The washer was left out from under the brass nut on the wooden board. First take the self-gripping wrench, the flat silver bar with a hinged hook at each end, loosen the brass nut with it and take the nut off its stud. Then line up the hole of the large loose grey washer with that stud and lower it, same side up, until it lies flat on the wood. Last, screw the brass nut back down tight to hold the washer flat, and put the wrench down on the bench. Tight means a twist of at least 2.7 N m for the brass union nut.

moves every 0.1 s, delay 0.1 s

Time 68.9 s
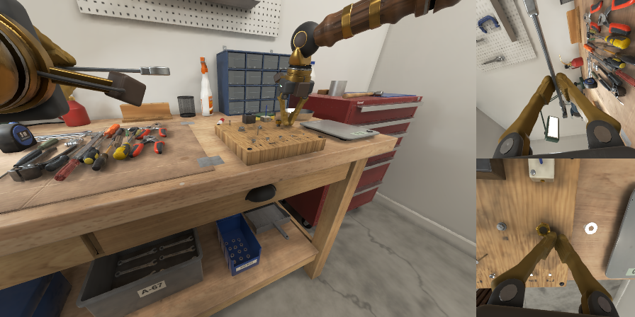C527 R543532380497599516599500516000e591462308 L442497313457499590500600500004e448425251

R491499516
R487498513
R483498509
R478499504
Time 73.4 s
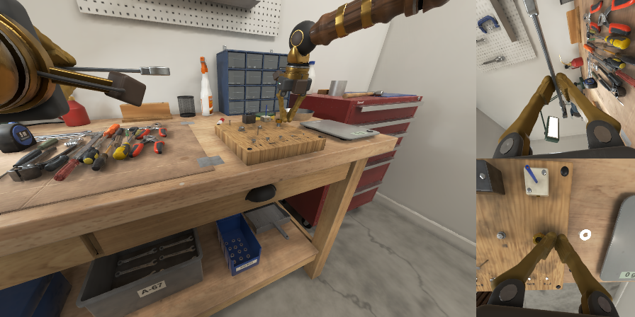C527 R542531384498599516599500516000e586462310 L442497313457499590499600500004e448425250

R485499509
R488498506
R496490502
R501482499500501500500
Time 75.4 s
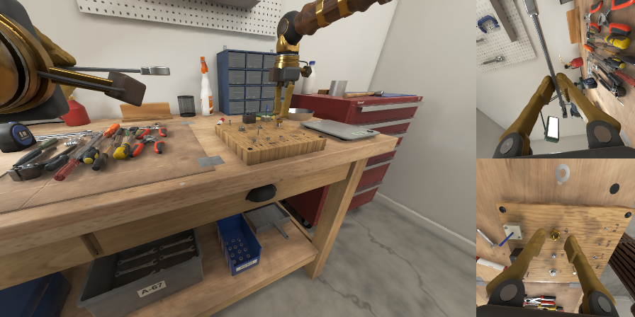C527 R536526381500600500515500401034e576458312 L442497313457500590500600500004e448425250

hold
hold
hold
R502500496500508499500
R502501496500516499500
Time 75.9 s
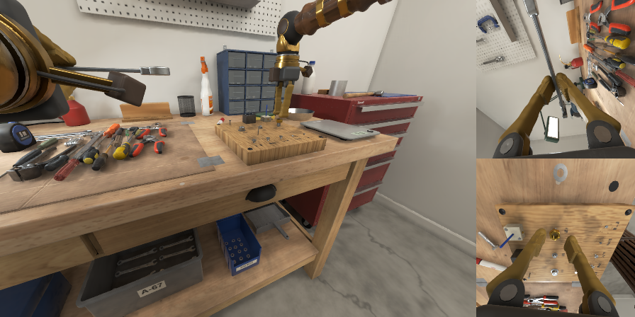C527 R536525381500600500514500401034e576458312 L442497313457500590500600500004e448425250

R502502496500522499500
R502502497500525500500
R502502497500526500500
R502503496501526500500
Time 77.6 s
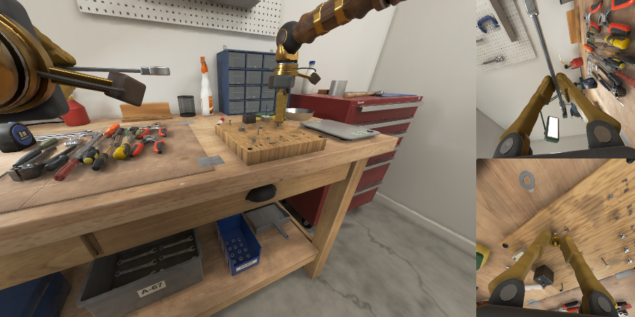C527 R537530381500600500456499410018e575459312 L442497313457500590500600500004e448425250

R502499496500500499492
R502499496500499499500
R502498496500493500500
R502498496501486500500
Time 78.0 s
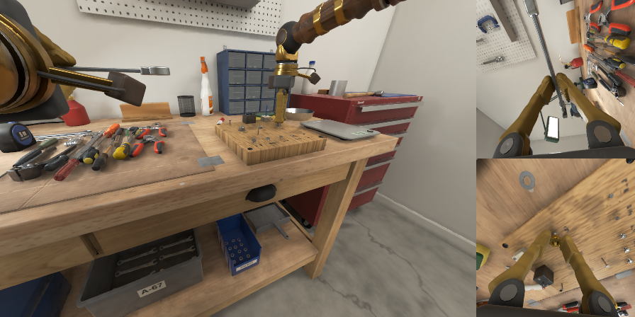C527 R537530381500600499456500410018e575459312 L442497313457500590500600500004e448425250

R502498496501481500500
R502498496500478500500
R501498496500478500500
R501497496500475500500
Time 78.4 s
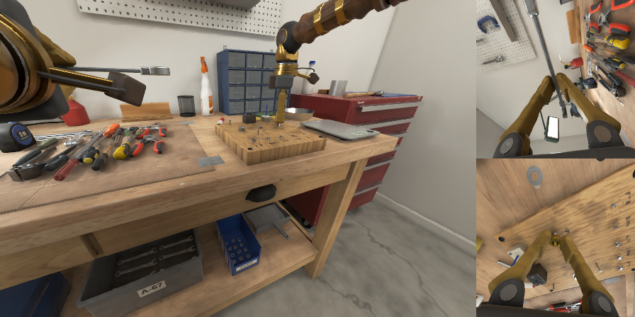C527 R537530381500600500472500404018e575460312 L442497313457500590500600500004e448425250

R501497496500463500500
R501497496500449500500
R501497495500439500500
R501497495500434500500
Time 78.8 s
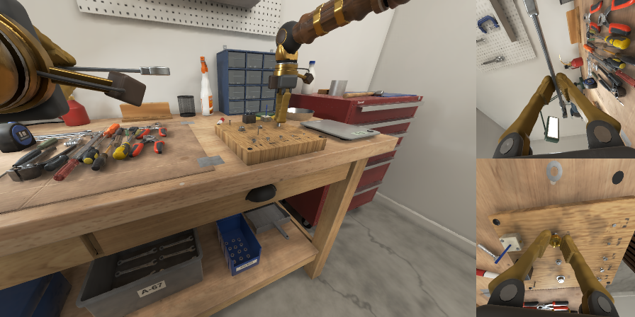C527 R537530381500600499519499402018e575461312 L442497313457500590500600500004e448425250

R501497495500432501500
R501497494500431501500
R502497494500431501500
R502497494500431500500
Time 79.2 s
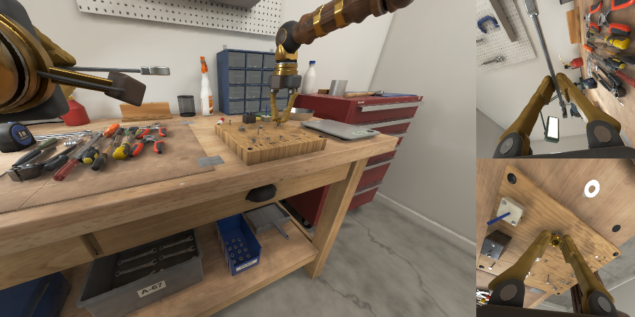C527 R536530381500600500575500434018e576462312 L442497313457500590500600500004e448425250

R502497494500430500500
R502497494500430500500
R503497493500431500500
R503497493500431500500
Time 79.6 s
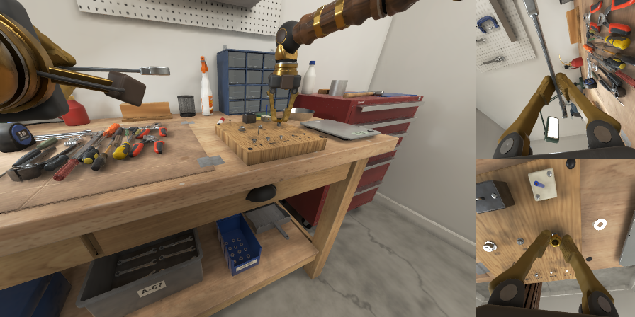C527 R536530381500600500600500505018e576463312 L442497313457500590500600500004e448425250

R503497494500431500500
R504497494499431500500
R504497494499431500500
R504497494500431500500
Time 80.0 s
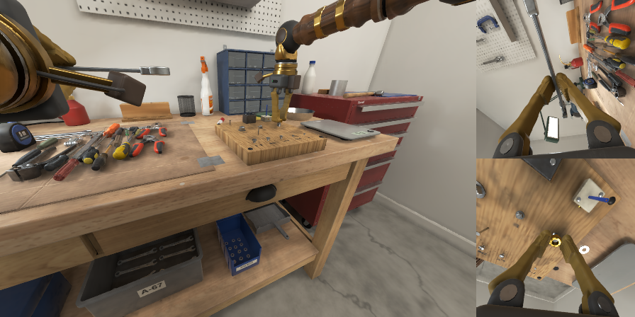C527 R536530381500600500568500573018e577464313 L442497313457500590500600500004e448425250

R505497494500431500500
R505497495500431500500
R505497495500431499500
R505496495500431499500
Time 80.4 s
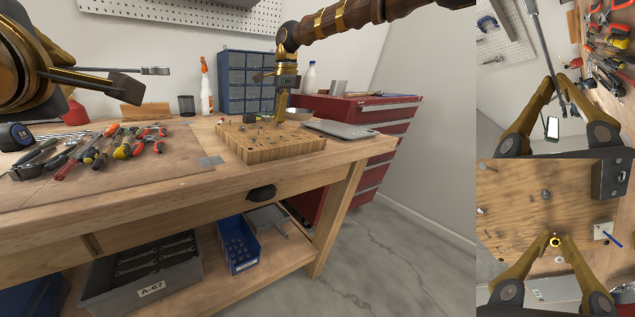C527 R536530381500600500498500600018e578465313 L442497313457500590500600500004e448425250

R505496496500431500500
R505496496500431500500
R504496496501431500500
R504496497501431500500
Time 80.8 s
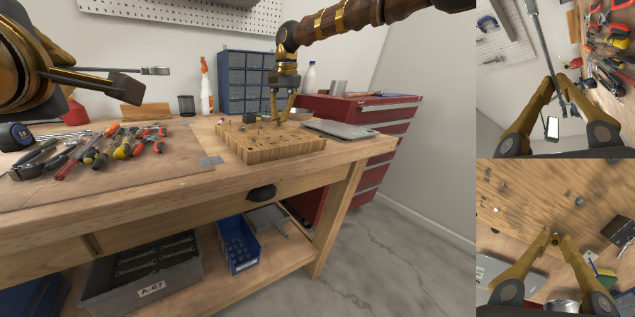C527 R536530380500600499422500563018e578467313 L442497313457500590500600500004e448425250

R504496497501431500500
R504496497500434500500
R503495497501452500500
R503493497
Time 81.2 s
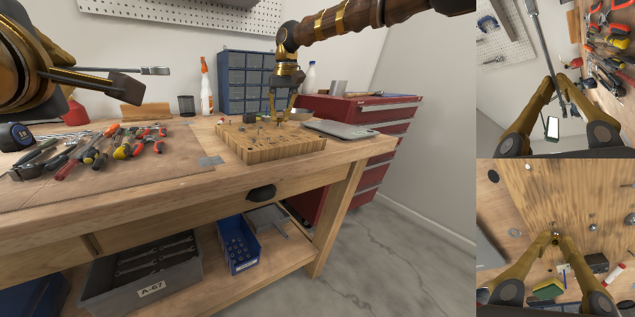C527 R536530380500600499400500493018e578467313 L442497313457500590500600500004e448425250

R503493497501489500500
hold
hold
hold
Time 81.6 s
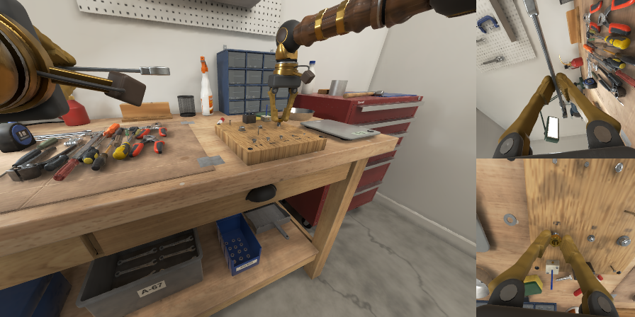C527 R536530380500600499403500477018e578467313 L442497313457500590500600500004e448425250

hold
R502496497
R502499497
R502500497
R502500497500501500514
hold
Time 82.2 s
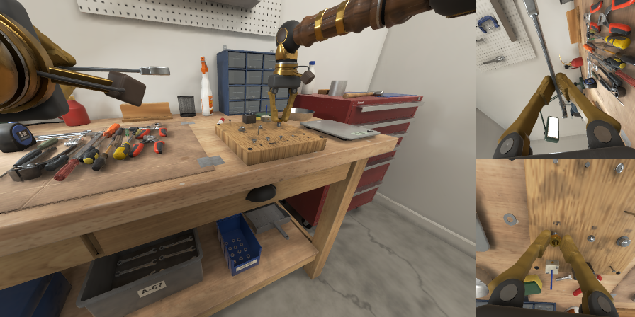C527 R536530380500600500403500477018e578468313 L442497313457500590500600500004e448425250

hold
hold
R502499496500504500500
R502499496500522500500
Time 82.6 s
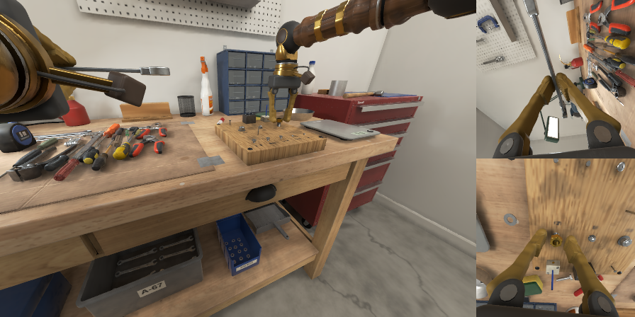C527 R536530381500600499403500478032e578468313 L442497313457500590500600500004e448425250

R502499496500544499500
R501498496501560499500
R501498496501568499500
R501499496501571500500
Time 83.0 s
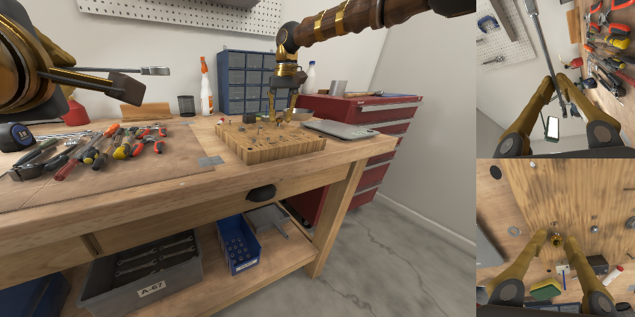C527 R536530381500600499401500515032e578467313 L442497313457500590500600500004e448425250

R502499497500572500500
R502499497500573500500
R502499496500573500500
R501498496500572499500
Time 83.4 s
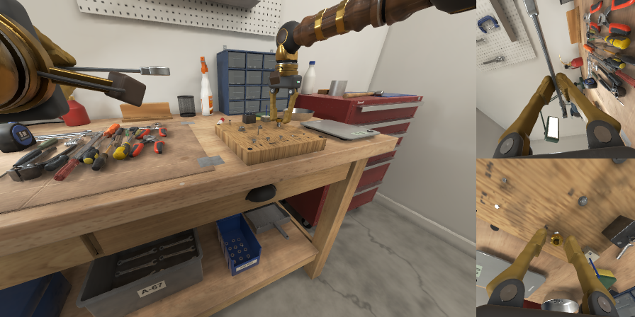C527 R536530381500600500450500586032e578466313 L442497313457500590500600500004e448425250

R502498496500572499500
R501498496500572499500
R501499496501573500500
R502499496501573500500
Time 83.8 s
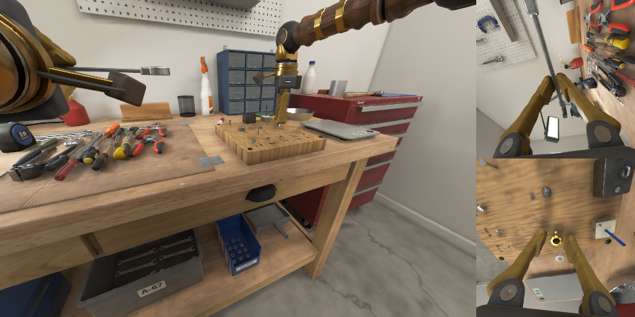C527 R536530381500600499517501598032e577465313 L442497313457500590500600500004e448425250

R502499496501573500500
R502499496500572500500
R501499496500572499500
R501498497500572499500
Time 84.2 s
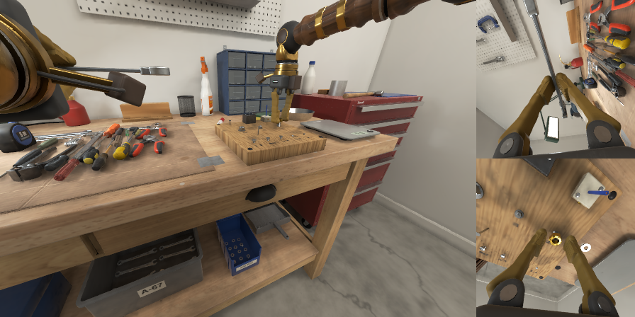C527 R537530380500600500588500547032e577464313 L442497313457500590500600500004e448425250

R501498496500572499500
R502498496500573500500
R502499496501573500500
R502499496501573500500
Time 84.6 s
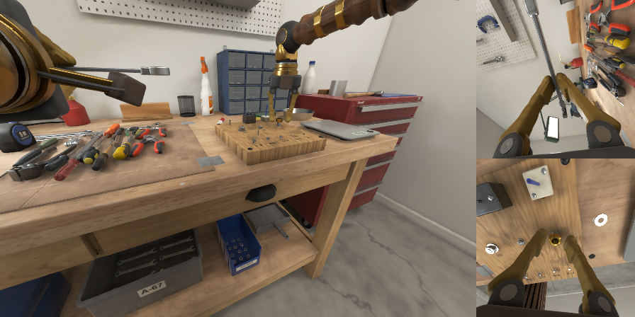C527 R536530381500600499598500479032e576463313 L442497313457500590500600500004e448425250

R502499496500572499500
R502498497500572499500
R502499497500572499500
R502499497500573499500
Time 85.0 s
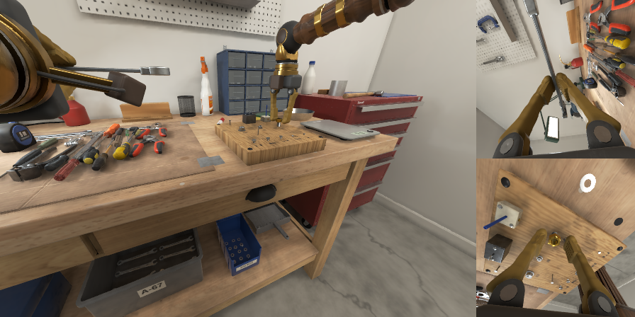C527 R537530381500600500552500415032e576461312 L442497313457500590500600500004e448425250

R502499496500569500500
R501498496501550500500
hold
R502498496500512499500
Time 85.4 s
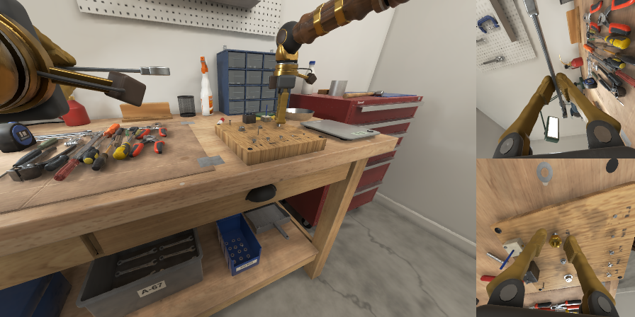C527 R537530381500600500481500402032e575460312 L442497313457500590500600500004e448425250

hold
R502499496
R502499496500500500481
hold
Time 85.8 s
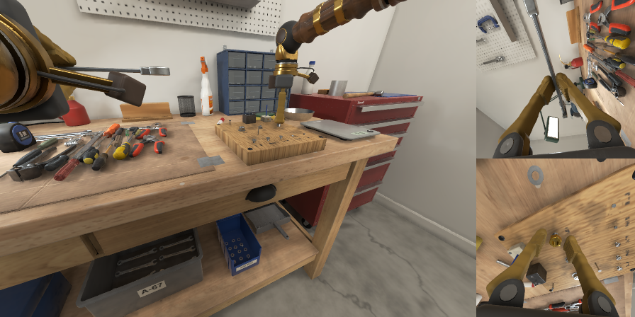C527 R536530381500600499471500404032e575459312 L442497313457500590500600500004e448425250

R502499496
hold
hold
hold
R502499496500499500492
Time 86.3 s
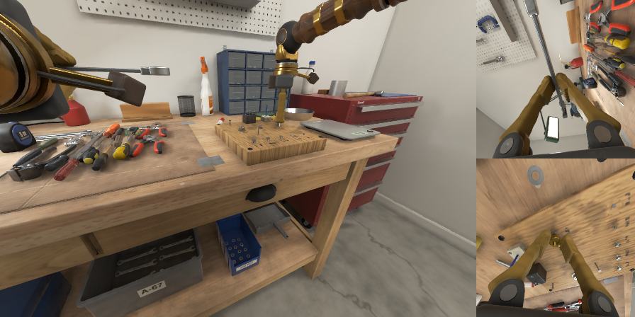C527 R537530381500600499471499404018e575460312 L442497313457500590500600500004e448425250

R502499496500493500500
R502498496501486500500
R502498496501480500500
R502498496500478500500
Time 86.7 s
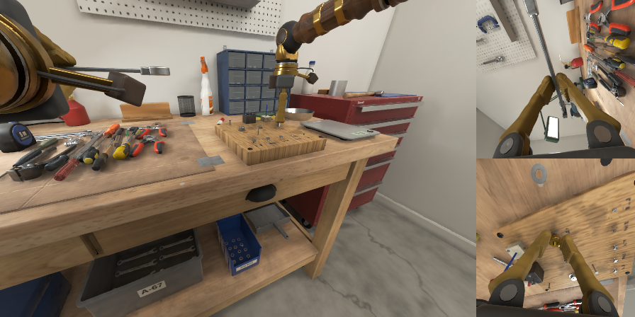C527 R537530381500600500483500402018e575460312 L442497313457500590500600500004e448425250

R502498496500477500500
R502498495500475500500
R502498495500462500500
R502497495500448500500
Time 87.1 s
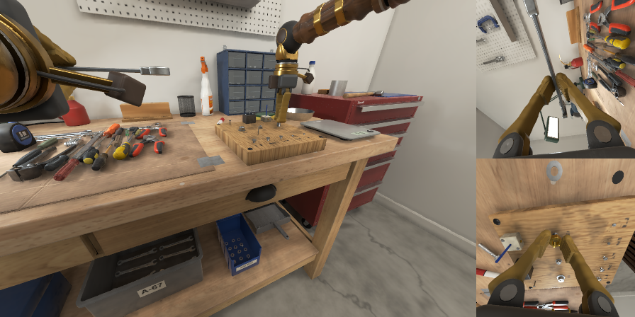C527 R537530381500600500512500401018e575460312 L442497313457500590500600500004e448425250

R502497495500437500500
R502497495500432500500
R502497495500431500500
R502497494500430500500
